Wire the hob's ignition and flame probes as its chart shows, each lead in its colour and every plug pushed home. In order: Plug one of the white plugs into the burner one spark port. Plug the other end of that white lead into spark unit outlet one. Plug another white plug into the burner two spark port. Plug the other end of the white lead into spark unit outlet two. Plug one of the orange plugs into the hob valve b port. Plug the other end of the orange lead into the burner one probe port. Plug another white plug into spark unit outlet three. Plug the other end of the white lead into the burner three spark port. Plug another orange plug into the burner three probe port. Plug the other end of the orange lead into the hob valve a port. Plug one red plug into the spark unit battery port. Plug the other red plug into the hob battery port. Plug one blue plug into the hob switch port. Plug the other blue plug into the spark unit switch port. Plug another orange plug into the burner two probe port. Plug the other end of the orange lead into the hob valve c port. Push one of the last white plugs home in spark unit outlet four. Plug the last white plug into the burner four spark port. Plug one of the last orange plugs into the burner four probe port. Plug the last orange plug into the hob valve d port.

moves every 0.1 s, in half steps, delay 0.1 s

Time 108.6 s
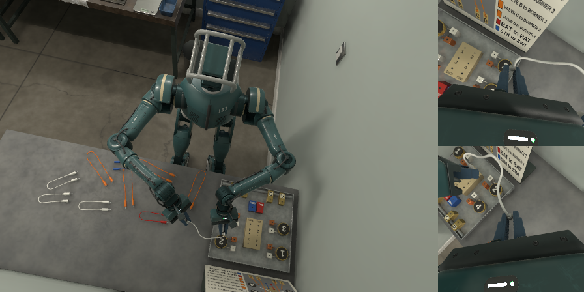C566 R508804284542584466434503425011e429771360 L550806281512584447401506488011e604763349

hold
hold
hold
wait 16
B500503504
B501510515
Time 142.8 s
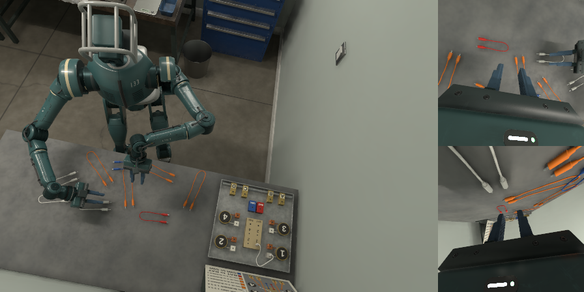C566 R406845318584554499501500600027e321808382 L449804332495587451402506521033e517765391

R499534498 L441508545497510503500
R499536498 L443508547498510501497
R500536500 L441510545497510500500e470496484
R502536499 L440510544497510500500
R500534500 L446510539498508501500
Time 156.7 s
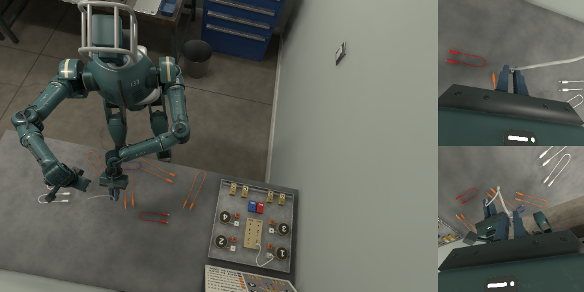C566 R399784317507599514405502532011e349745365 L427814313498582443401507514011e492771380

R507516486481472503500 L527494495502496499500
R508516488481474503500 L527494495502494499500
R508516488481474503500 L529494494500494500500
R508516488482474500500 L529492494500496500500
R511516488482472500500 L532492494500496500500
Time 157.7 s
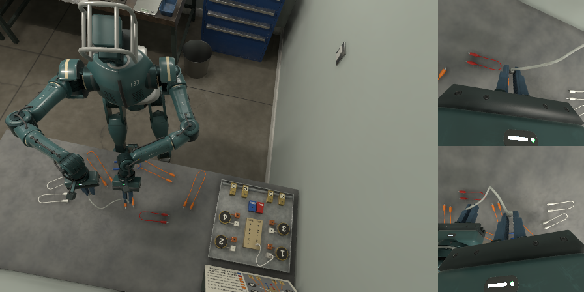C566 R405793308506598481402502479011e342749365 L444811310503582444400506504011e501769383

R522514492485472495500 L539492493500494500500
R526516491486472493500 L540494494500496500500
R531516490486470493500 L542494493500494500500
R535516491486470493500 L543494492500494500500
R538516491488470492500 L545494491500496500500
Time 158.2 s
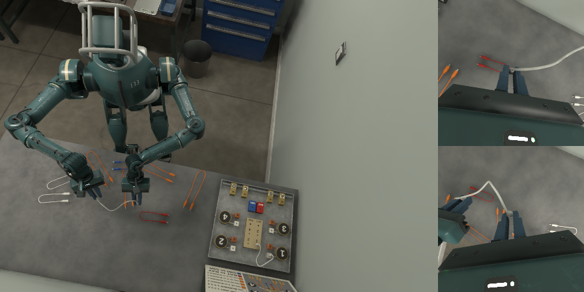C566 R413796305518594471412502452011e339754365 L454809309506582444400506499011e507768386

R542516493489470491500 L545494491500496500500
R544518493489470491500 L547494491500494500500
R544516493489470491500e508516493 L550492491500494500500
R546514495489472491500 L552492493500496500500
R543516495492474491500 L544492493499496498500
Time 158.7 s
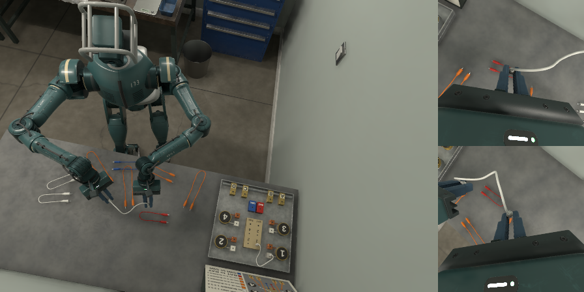C566 R426800303534589469430502429011e340760363 L467807306508582444400506495011e514768389

R536514496495478491500 L537496494500496500500
R526508496496484493500 L529494494500496500500
R517506498497488497500 L519496497
R510504499 L511498498
hold
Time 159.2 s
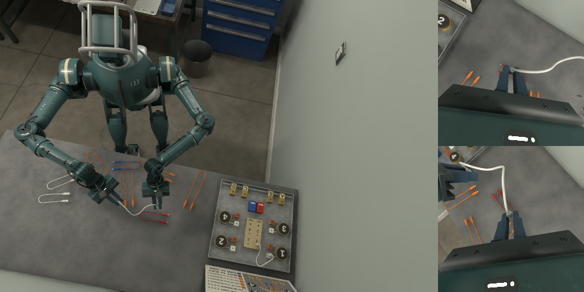C566 R435803302546584472445502417010e343764362 L477805305510582444401506492011e518767391

R500500500
hold
hold
B501502500
B501504500
L500500500 B502507500
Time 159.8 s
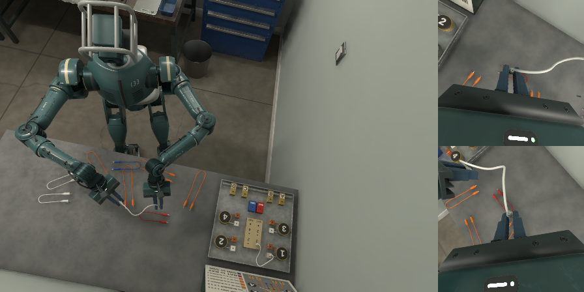C566 R436803302546584472445502417010e344765362 L478805305510582444401506491011e518767391

B503509500
B504512500
B505515500
B506518500
B507520500
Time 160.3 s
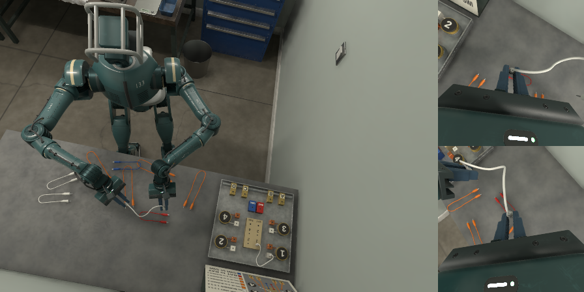C566 R443803301546584472445502417010e350765361 L484805304510582444401506491011e524767390

B507522500
B508524500
B509527500
B509529500
B510530500
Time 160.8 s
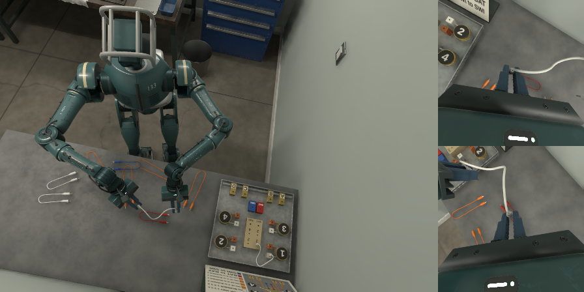C566 R457803299546584472445502417010e363765359 L498805302510582444401506491011e537767388

B511532500
B511534500
B511534500
B512536500
B512537500
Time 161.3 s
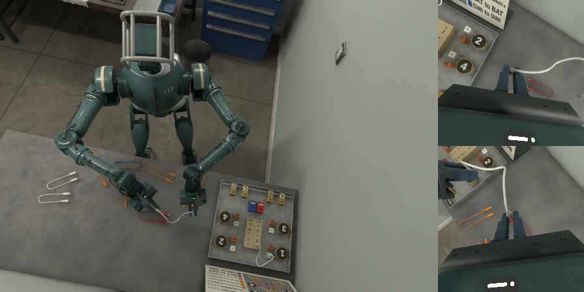C566 R476803296546584472445502417010e382765356 L518805299510582444401506491011e556767385

B512538500
B512538500
B513539500
B513539500
B513539500
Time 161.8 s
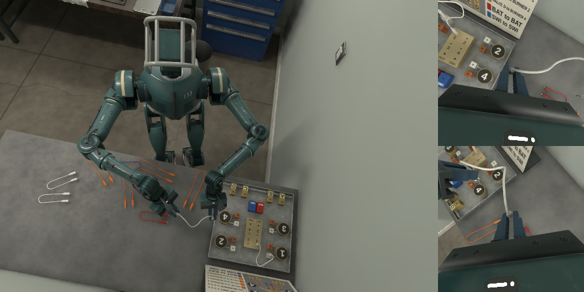C566 R498803293546584472445502417010e404765352 L540805295510582444401506491011e578767382

B513539500
B513538500
B512538500
B512537500
B512536500
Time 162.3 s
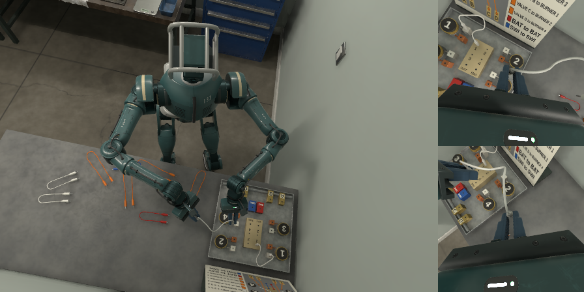C566 R520804289546584472445502417010e426765349 L562806292510582444401506491011e600767379

B512535500
B511533500
B510532500
B510530500
B509529500
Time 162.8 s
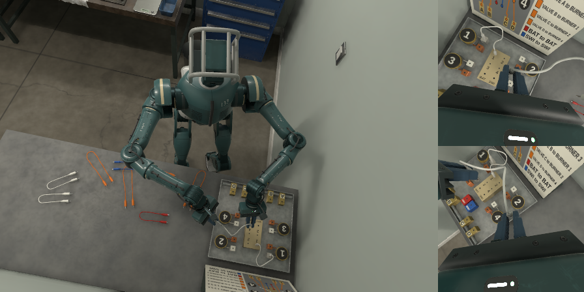C566 R540803286546584472445502417010e446765346 L581805289510582444401506491011e620767375

B509527501
B508524501
B507522500
B506520499
B506517500
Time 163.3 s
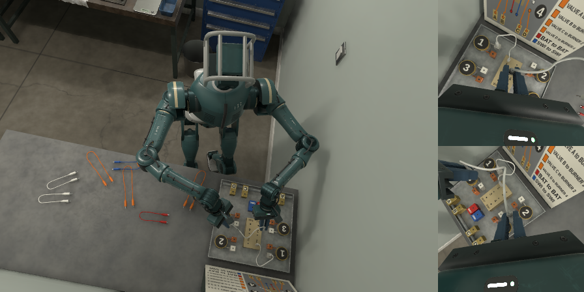C566 R554804284546584472445502417010e461765343 L596806287510582444401506491011e635767373

B505515500
B504513500
B503510500
B502507500
B502504500
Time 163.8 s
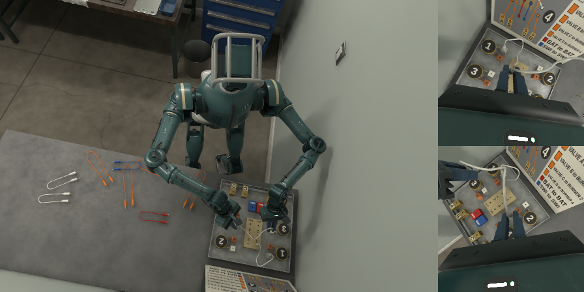C566 R562803283546584472445502417010e469765342 L603805286510582444401506491011e644767372

hold
hold
hold
hold
hold
R496504498 L495504497500502500500
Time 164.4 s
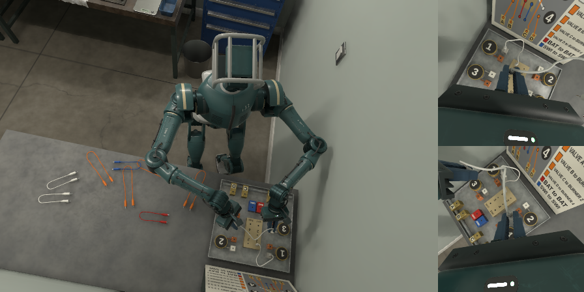C566 R563803282546584472445502417010e470765342 L604805285510582444401506491011e645767372

R490506495 L488508495500504500500
R485512495500502500500 L479514491499506498500
R482516494 L472520489497508500500
R478522490500502500500 L467526486497508500500
R475526487500504500500 L466532485497510500500
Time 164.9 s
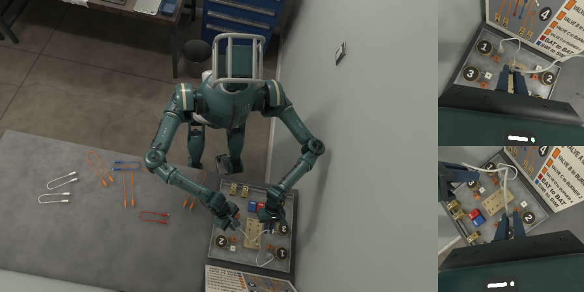C566 R560806281545584472444502417010e468766342 L600808283508582443400507496011e642769370

R474532488500504500500 L466536485498512501500
R475534490499504498500 L470538484498512501500
R477534488499504498500 L472540482497510500500
R480536489500506500500 L476542484499510498500
R481538490500506500500 L480546486500510500500
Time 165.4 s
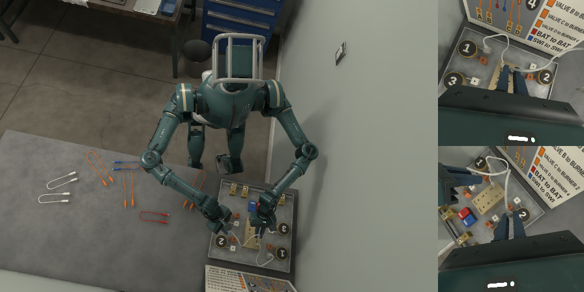C566 R553814278545584470441502419010e464771344 L591818278502581441400507506011e636775367

R484542490500504500500 L487546485500510500500e483516493
R487544490500504500500e494512502 L490548485500508500500
R488544492500506500500 L491546487498508501500
R491536492500506500500 L494542490498506501500
R493534495500504500500 L498536491500504500500
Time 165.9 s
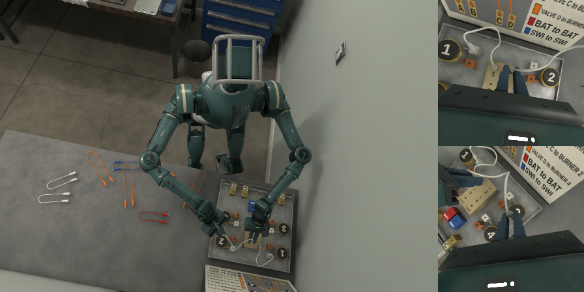C566 R548826275543584468437502422010e462775344 L587832274497581441401506514011e631781365

R496526495500502500500 L498526494500504500500
R497516497500502500500 L497518497
R499508498
L500502500
L500500500
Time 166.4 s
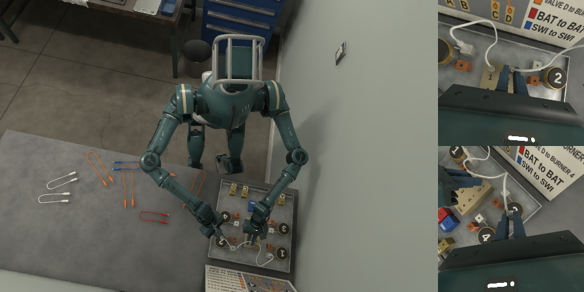C566 R547832274543584467435503424010e462778345 L587838272495581441402506517011e629785365

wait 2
L500504500
L500506500
L500508500
L500508500
L500508500
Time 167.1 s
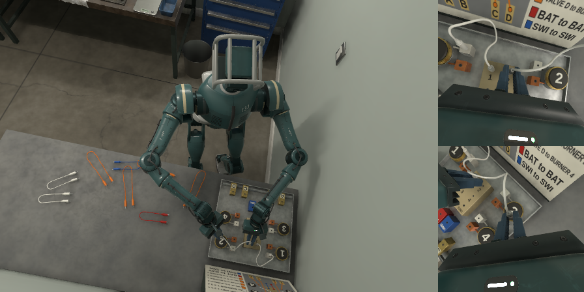C566 R547832274543584467435503424010e462778345 L587839272495581441402506517011e629785365

L500508500
L500508500
L500508500
L500508500
L500508500
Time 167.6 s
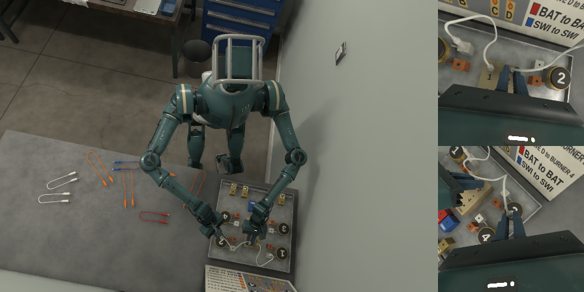C566 R547832274543584467435503424010e462778345 L587841272495580441402506517011e629786365

hold
L500506500
L500506500
L500506500
L500508500
hold
L500508500
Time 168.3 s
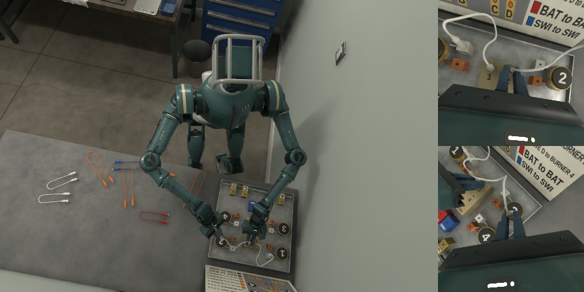C566 R547832274543584467435503424010e462778345 L587842272495580441402506517011e628787365

L500510500
hold
hold
hold
L500510503
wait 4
L501512502
L503512500
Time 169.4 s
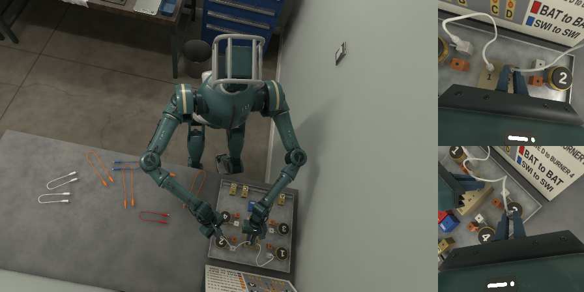C566 R547832274543584467435503424010e462778345 L587842272495580440402507517011e629787365

hold
L502510499
L500510497
hold
R502502499 L499510498
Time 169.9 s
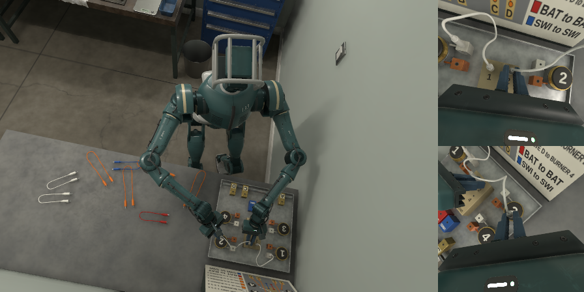C566 R547832274543584467435502424010e462778345 L587842272495580441402506517011e628787365

hold
L496510498
L497510500
L497510503
hold
hold
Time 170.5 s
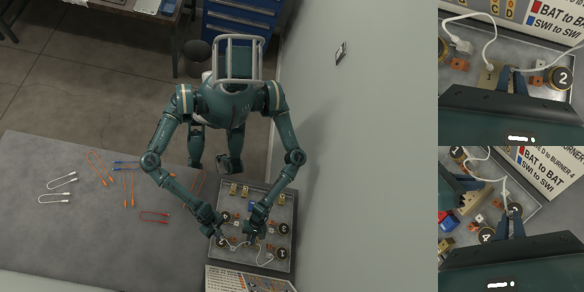C566 R547832274543584467435503424010e462778344 L587842272496580440402507517011e628787365

L498510504
L500510506
L501510504
L503512503
L504512505
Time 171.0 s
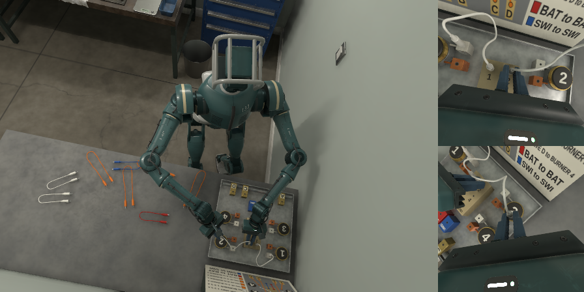C566 R547832274543584467435503424010e462778344 L587842272495580440402507517011e629787365

L505512503
L506512500
hold
L507512499
L507512496
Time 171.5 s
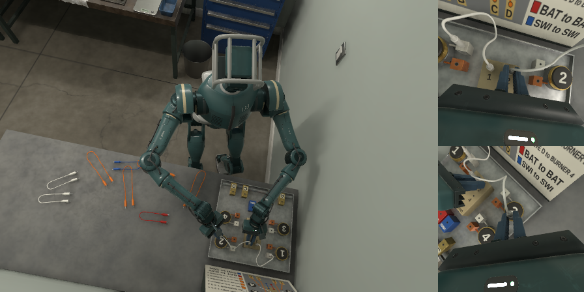C566 R547832274543584467435503424010e462778345 L587842272494580440402506517011e629787365

L506512495
hold
L505510493
L503510492
L502510490
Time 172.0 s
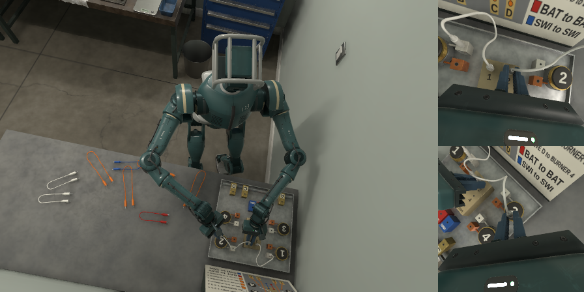C566 R547832274543584466435502424010e462778344 L587842272494581441402506517011e628787365

L501510492
L500510494
L500508497
L500508500
L500508503
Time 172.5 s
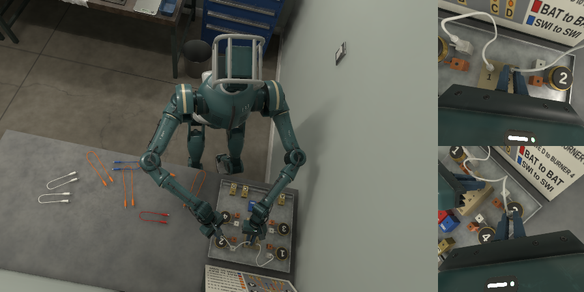C566 R547832274543584467435503424010e462778344 L587842272495581441402506517011e628787365

hold
L500510506
hold
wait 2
L498512507
hold
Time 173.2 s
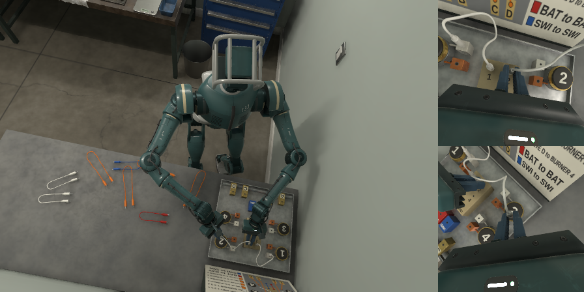C566 R547832274543584467435503424010e462778344 L587842272495580440402507517011e629788365

L498512510
L496512511
L498512513
L497512515
L499514514
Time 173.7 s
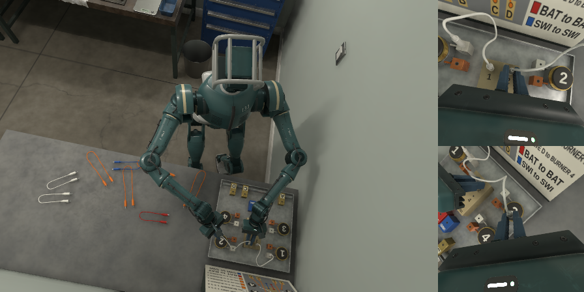C566 R547832274543584467435503424010e462778344 L587842272495579439402507516011e629788366

L499514508504500499500
L500512506
L501510502504500499500
L502508499
L500506497
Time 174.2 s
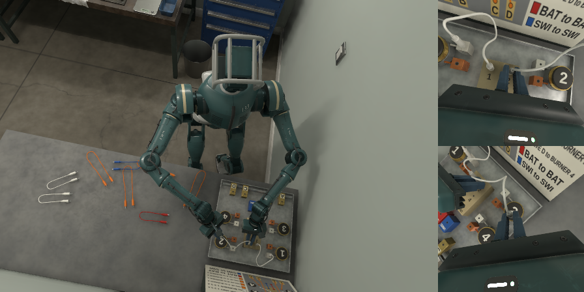C566 R547832274543584467435503424010e462778344 L587842273495579438402507516011e629788366

hold
L500508497
hold
L502510499
L503510500
L504510499
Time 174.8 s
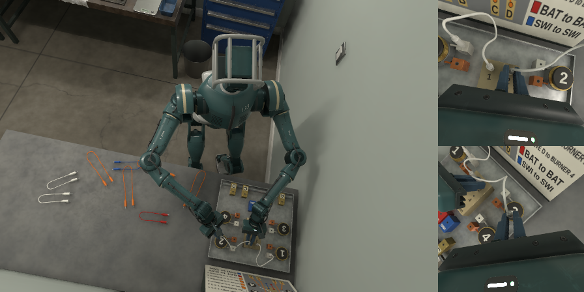C566 R547832274543584467435502424010e462778344 L587842272496579439402507517011e629788365

hold
L507510499
L510510499
hold
L514510498502498499500
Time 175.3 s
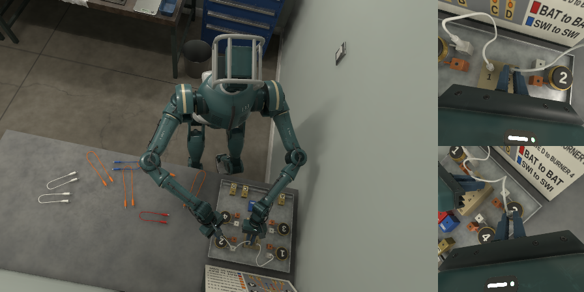C566 R547832274543584467435503424010e462778345 L587842272494579439402506517011e629788366

L516510497
L517510496
L519510494
L522512495
L522512492
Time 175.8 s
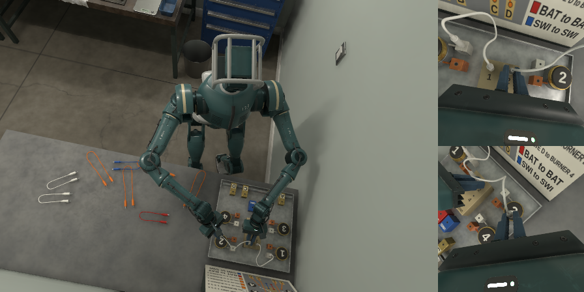C566 R547832274543584467435503424010e462778345 L587842272493579439402505518011e630788366

L516512494500498497500
L513512497502498499500
L509510498500500497500
L506508500500502497500
L504506502500502497500
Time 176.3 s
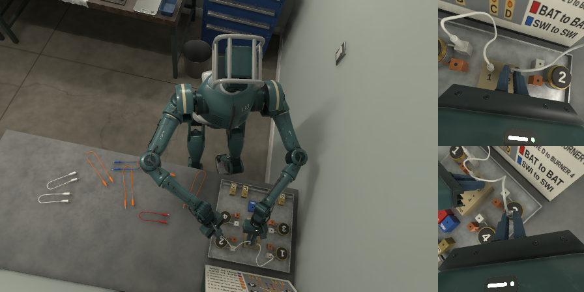C566 R547832274543584467435503424010e462778344 L587843272492579439402504519011e630789366

L503506503
L500508503503502497500
hold
L500510503
L501510502
L500512500
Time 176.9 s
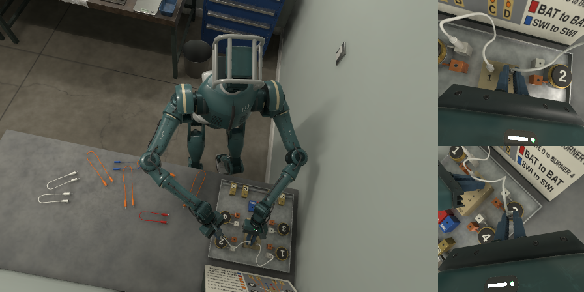C566 R547832274543584467435503424010e462778344 L587842272491579440402505520011e630788366

L499512498
hold
L497510497
L496510495
L493510492
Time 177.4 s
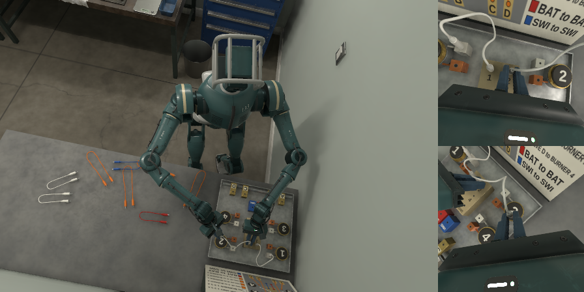C566 R547832274543584467435502424010e462778344 L587842272492580440402505520011e630788366

hold
L492508494
L495506497
L496506498
L497506500497500503500
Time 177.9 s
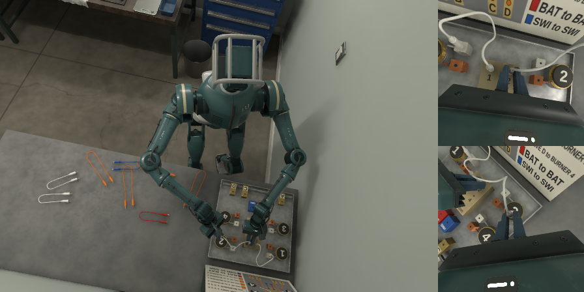C566 R547832274543584467435502424010e462778344 L587843272493580441402506520011e629788366

hold
L497508500
L497510500501498502500
L497514500
L498516501
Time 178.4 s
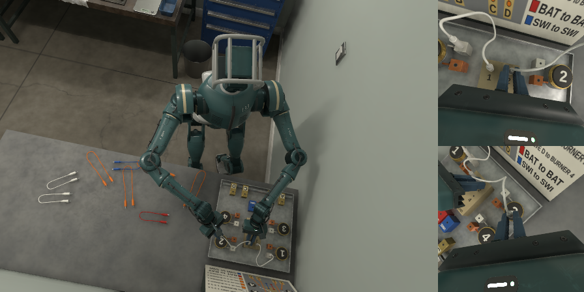C566 R547832274543584467435502424010e462778344 L587843272492579440402505519011e630789366

L498516501
L498518501
L498520501502500499500
L498522501
L500524503
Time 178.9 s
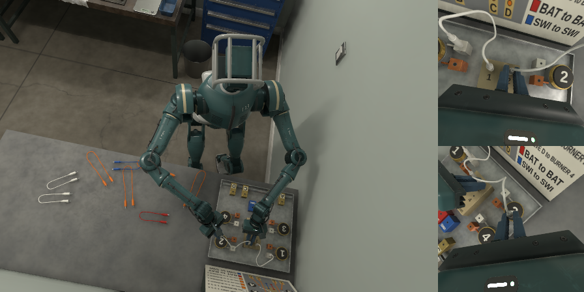C566 R547832274543584466435502424010e462778344 L587843272493579439402505519011e630789366

L500526503
hold
L500528503503500497500
hold
L500504497501500502500
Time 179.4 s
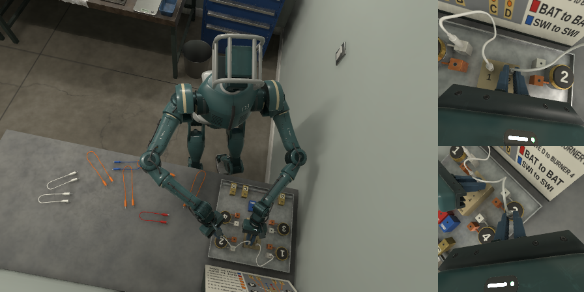C566 R547832274543584466435502424010e462778344 L587843272493578438402506519011e630789366

hold
hold
hold
hold
L502500499
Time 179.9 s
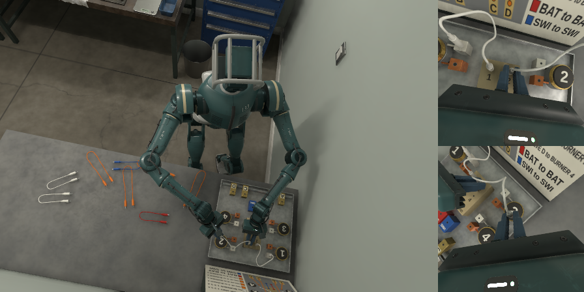C566 R547832274543584467435503424010e462778345 L587843272493579439402506519011e630789366

L502498499
hold
hold
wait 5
L502500499499500498514
hold
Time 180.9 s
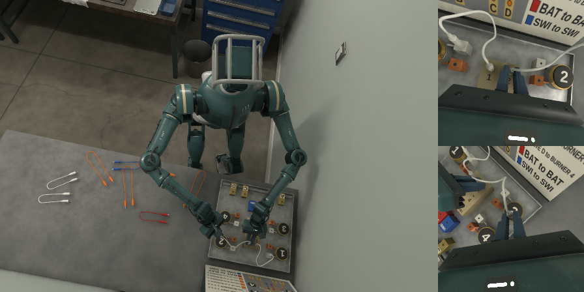C566 R547832274543584467435503424010e462778344 L587843272493579439402505519011e630789366

hold
hold
hold
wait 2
L500496506
L500488513
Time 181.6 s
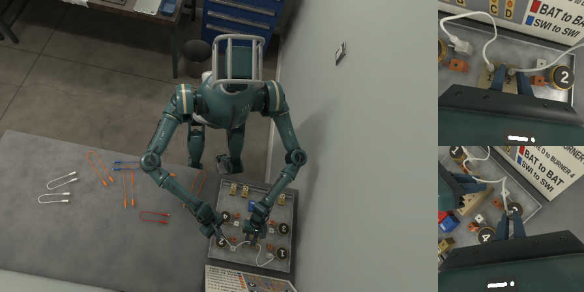C566 R547832274543584467435503424010e462778344 L587843272493579438402506519025e630789366

L503478521
L505472527
L505460525
R502500499 L506450519503498500504
R506502495500504500500 L508446512506496500500
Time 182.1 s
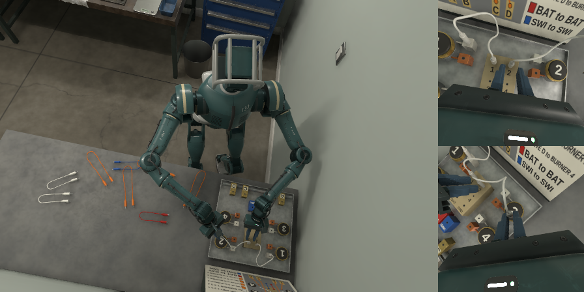C566 R547832274543584467435503424010e462778344 L588837278493578438402506519025e636786369

R512502492500508500500 L512444505507496499500e506464498
R518502490500510500500 L515444503511494498500
R522504486500512500500 L518442503513492497500
R524506485500512500500 L518446503514490498500
R525506483498512501500 L523446502516490500504
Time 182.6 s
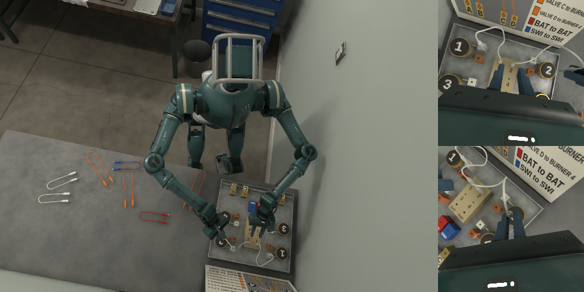C566 R551833271540584464430503429010e467778343 L591821280497583445401506514029e638777368

R528506484500514500500 L523446502517490498500
R531508481500514500500 L524446500516490497497
R533518480500514500500 L525450502514492498500
R536528480500512500500 L527454501513494500500
R530532482498510501500 L523466499508496501500
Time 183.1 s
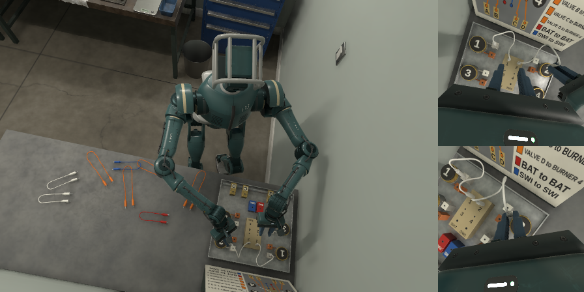C566 R558836266535584459421503438010e479779341 L598806281503590458400506506030e634768366

R522532486497508500500 L517476498506496500500
R518526490 L513486500506496500500
R512518492500502500500 L509488498
R506510498 L504494499502500499500
R503502500
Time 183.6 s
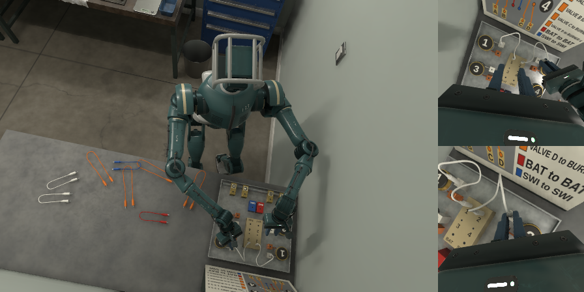C566 R564843262532584457418502443010e489783341 L602799280503593463400505503030e632765365

hold
hold
R500500500
R500506500
R500512500
R500514500
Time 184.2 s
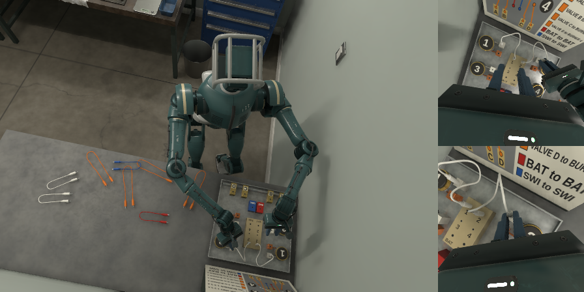C566 R565844262532584457418502443010e489784341 L602799280504593464400505503030e632765365

R500514500
R500514500
R500516500
R500516500
R500514500
